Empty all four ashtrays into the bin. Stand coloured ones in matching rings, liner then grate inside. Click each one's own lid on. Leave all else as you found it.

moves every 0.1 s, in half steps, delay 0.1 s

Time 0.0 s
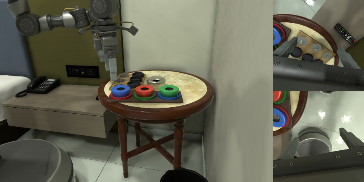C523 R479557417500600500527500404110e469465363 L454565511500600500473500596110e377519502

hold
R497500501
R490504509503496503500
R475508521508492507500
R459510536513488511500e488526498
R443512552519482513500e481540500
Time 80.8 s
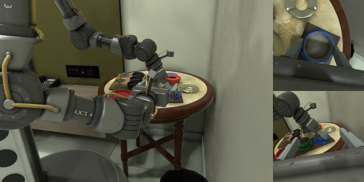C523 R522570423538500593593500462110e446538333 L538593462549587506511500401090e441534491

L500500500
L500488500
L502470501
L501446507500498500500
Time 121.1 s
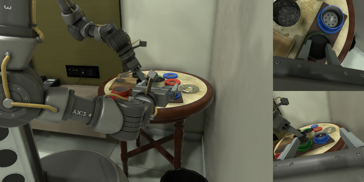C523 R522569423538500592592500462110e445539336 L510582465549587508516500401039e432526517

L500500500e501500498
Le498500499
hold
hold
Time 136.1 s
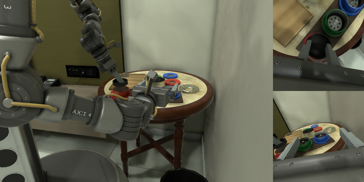C523 R522569423538500592592500462110e445538336 L482582467546587518537500407040e442513530

hold
hold
L500514500
L500530500
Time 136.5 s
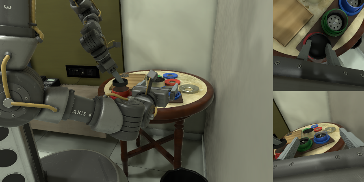C523 R522569423538500592592500462110e445538336 L482583467546587518537500407040e443513530

L500540500
L500544500
L500540500
L498532499
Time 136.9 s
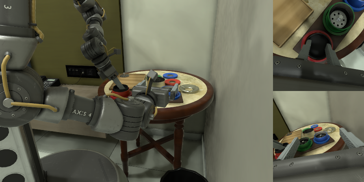C523 R522570423538500592592500462110e445539336 L482592467546587518537500407040e450512527

L500520500
L501512498
L498506499
hold
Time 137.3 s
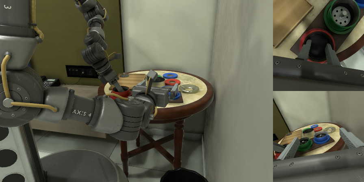C523 R522569423538500592592500462110e445538336 L482595467546587518537500407040e451512526

hold
L500502500500500500490
L500502500500500500490
L500502500500500500490
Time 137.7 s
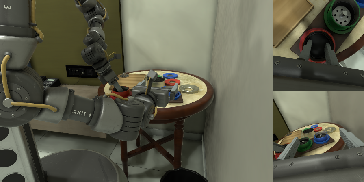C523 R522570423538500592592500462110e445539336 L482595467546587518537500407030e451512526

L500498500500500500497
L500496500
L500484500
L499468502
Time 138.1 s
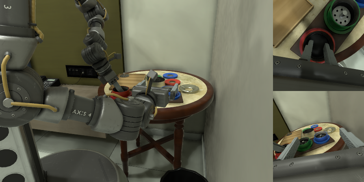C523 R522570423538500592592500462110e445539336 L482594467546587518537500407028e451512526

L499440502500498500500
L501420512500496500503e441506531
L500432548500488500500e429496543
L501456588501478498500e416484552
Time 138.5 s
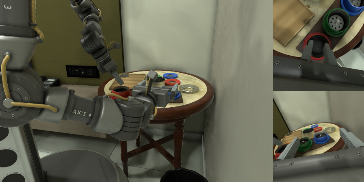C523 R522569423538500592592500462110e445539336 L482580471545587520541500409030e438512533

L500484609501474498500e408482549
L501500612500474500500e397492535
L502506604500476500500e390510512
L503504593501478498500
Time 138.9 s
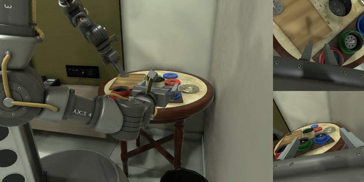C523 R522570423538500592592500462110e446538336 L482579493540587528556500417030e416512539

L505504588501480498500
L506504586501480498500
L502508589501480498500
L503506597501478498500
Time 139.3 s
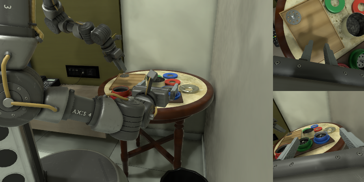C523 R522569423538500592592500462110e445538336 L482580511536587533568500427030e394520529

L501506607500476500500
L499508611500474500500
L498508608500474500500
L501506586503480499500
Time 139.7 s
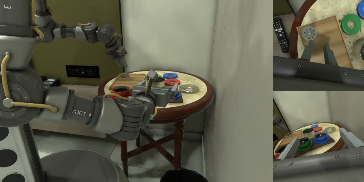C523 R522569423538500592592500462110e445538336 L482582534530587539580500440030e388528514

L499504561502486501500
L501500533500492500500
hold
hold
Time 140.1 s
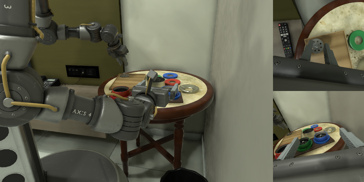C523 R522570423538500592592500462110e445538336 L482582542527587541584500445030e390529513

L501500498
hold
L500508500
L500522500
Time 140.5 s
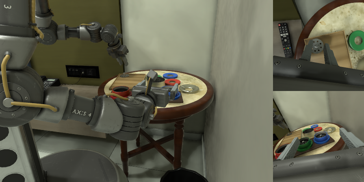C523 R522570423538500592592500462110e445538336 L482583542527587541584500445030e390529514

L500538500e502490521
L500550500e507490518
L500550500e508494512
L500540500e508496508
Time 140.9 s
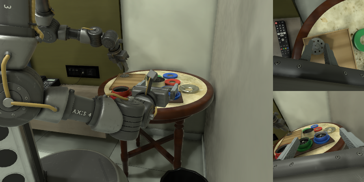C523 R522569423538500592592500462110e445538336 L482592542527587541584500445030e391527518

L500530500e507500505
L500520500e504500502
L500510500e503502499
hold
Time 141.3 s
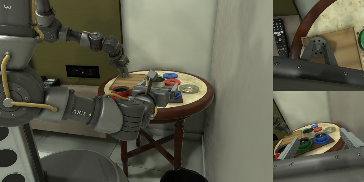C523 R522569423538500592592500462110e445538336 L482597542527587541584500445030e393527518

hold
L500500500500500500470
hold
hold
hold
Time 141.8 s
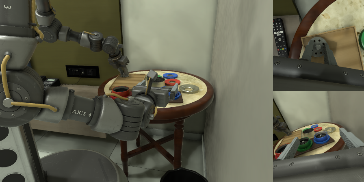C523 R522570423538500592592500462110e445538336 L482597542527587541584500445013e393527518

hold
hold
L500496500
L500484500
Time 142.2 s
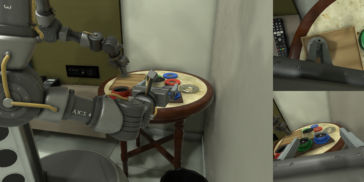C523 R522570423538500592592500462110e445538336 L482597542527587541584500445011e393527518

L500466496
L498444484500504500500
L500434465500508500500
L500444435500516500500
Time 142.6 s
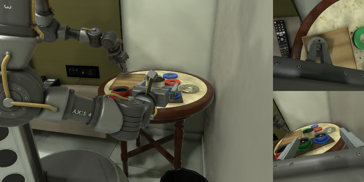C523 R522569423538500592592500462110e445538336 L482586539529587540582500443011e390527517

L502464407502522501500
L504482392502526501500e505474544
L504494392500526500500e526470555
L503502399498524499500e545470557
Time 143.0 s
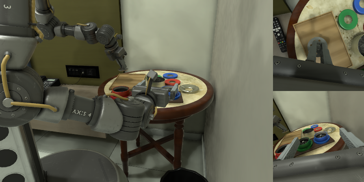C523 R522570423538500592592500462110e445538336 L483581518535587536571500430011e391522525

L499502412498520499500
L500504415498518499500
L500502417499520502500
L499502419499520502500
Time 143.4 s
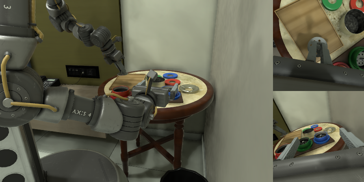C523 R522570423538500592592500462110e445538336 L483581500540587530560500420011e409514537

L499502408499520502500
L500500402500522500500
L499502394500524500500
L501500400500524500500
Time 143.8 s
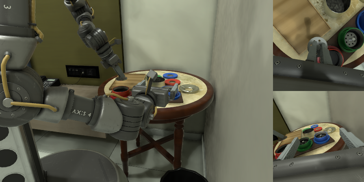C523 R522569423538500592592500462110e445539336 L483582483544587524549500413011e431509539

L498500416499520502500
L498500445499512502500
L499502469500508500500
hold
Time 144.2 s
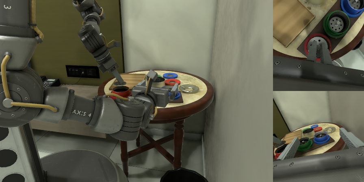C523 R522569423538500592592500462110e445539336 L482582467546587519537500407011e448510530

hold
hold
L500500500
L500512500
